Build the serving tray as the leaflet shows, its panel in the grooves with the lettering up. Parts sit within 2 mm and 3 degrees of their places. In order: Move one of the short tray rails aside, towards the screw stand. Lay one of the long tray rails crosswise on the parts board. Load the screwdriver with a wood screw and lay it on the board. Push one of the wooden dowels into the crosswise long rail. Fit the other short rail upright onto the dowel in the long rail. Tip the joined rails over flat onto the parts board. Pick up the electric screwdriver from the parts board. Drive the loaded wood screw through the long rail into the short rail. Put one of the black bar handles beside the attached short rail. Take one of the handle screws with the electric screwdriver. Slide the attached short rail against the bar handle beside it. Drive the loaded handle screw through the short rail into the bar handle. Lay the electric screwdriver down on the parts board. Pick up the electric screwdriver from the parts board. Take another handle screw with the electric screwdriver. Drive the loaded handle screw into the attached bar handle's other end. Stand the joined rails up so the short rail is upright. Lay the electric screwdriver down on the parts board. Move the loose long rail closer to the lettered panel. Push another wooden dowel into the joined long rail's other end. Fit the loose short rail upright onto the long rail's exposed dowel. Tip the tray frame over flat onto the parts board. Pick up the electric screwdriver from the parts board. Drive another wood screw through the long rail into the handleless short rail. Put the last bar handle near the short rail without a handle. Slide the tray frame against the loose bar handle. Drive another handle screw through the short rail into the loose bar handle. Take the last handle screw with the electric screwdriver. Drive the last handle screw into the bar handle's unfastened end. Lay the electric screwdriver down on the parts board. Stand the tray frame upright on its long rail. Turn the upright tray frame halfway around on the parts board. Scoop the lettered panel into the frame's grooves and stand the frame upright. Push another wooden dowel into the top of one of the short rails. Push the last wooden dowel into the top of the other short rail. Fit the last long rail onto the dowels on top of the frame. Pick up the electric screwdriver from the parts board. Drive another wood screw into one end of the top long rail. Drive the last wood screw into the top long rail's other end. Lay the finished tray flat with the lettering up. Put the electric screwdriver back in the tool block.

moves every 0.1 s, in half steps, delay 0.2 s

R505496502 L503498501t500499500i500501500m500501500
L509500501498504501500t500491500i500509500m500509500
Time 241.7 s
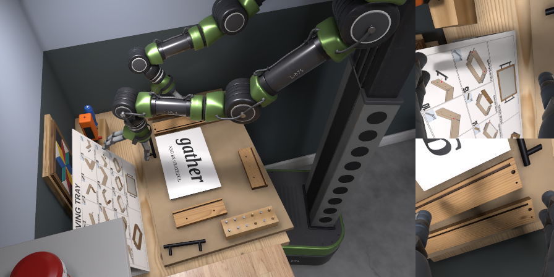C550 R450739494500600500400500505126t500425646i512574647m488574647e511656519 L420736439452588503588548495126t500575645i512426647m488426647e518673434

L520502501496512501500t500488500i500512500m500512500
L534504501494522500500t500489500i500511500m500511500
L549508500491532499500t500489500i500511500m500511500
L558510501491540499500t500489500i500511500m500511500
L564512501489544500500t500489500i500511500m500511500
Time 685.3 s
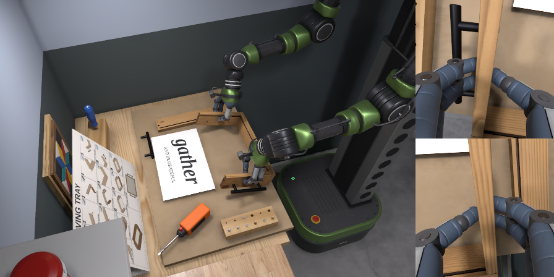C550 R502750490470595500474491596009t500487644i512513646m488513646e592683542 L524750418475595483468509594009t500513644i512487646m488487646e624683439

R503520490507502472500 L500520489508502474500t500467479i500529484m500529484
R500518494506500476500 L499518492506502476500
R497514497506500481500 L496514495506500481500
R497512499505500483500 L497512497505500483500
R497508499504500486500 L497508499504500488500
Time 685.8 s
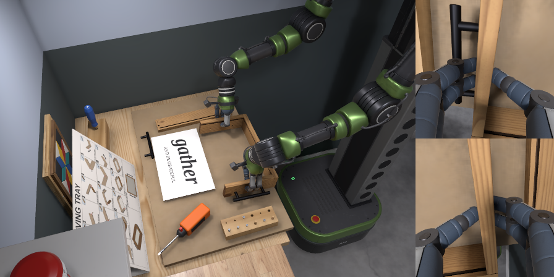C550 R503756488490599507472491596009t500487644i512513646m488513646e580678537 L524756416495599489471509595009t500513644i512487646m488487646e612678434

R498504501503500490500 L498504501503500490500
Rt500532480 L500502500
hold
R503498501
R503498501
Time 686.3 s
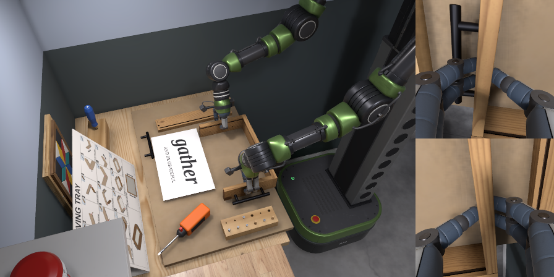C550 R502757488497600509472491596009t500487644i512513646m488513646e575675535 L524757415502600491471509595009t500513644i512487646m488487646e606675432

hold
hold
Rt500517492i500484493m500484493 Lt500482491i500516493m500516493
Rt500500499i500499500m500499500 L503498501t500501500i500501500m500501500
R503498501t500499500i500501500m500501500 Lt500501500i500499500m500499500
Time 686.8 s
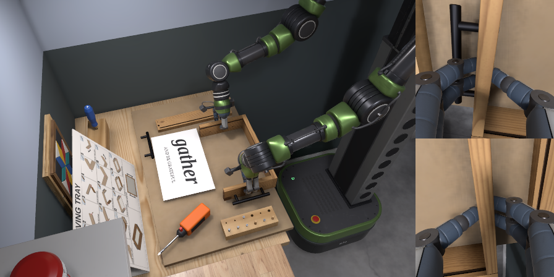C550 R502757488497600509472491595009t500487644i512513646m488513646e575675535 L524757415502600491471509595009t500513644i512487646m488487646e606675432

R503498501t500498500i500503500m500503500 Lt500502500i500497500m500497500
Rt500498500i500504500m500504500 Lt500502500i500496500m500496500
Rt500492500i500508500m500508500 Lt500508500i500492500m500492500
Rt500490501m500508500 Lt500509500i500492500m500492500
Rt500493501
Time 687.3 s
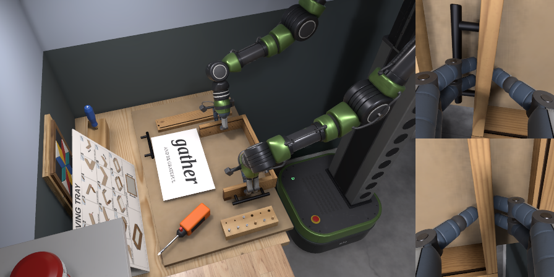C550 R502757488497600509472491596017t500483644i512517646m488517646e575674534 L524757415502600491471509595017t500517645i512483646m488483646e606675432

Ri500503500 Lt500503501
Rm500501500 Li500499500m500499500
hold
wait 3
R502480499 L501478504
R504460499 L501454504t500504500i500496500m500496500
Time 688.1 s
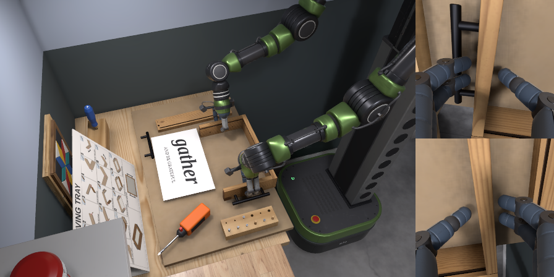C550 R502757488497600509472491596032t500475645i512524647m488524646e575675535 L524757415502600491471509595032t500525646i512476647m488476646e606675432

R503438497 L500424506500502500500t500513500i500488500m500488500
R505428496 L499410504500506500500t500518500i500482500m500483500
R505432496 L495424491503518501500
R505446496 L491454476503530503500i500491500m500491500
R501466497 L488480462504538505500
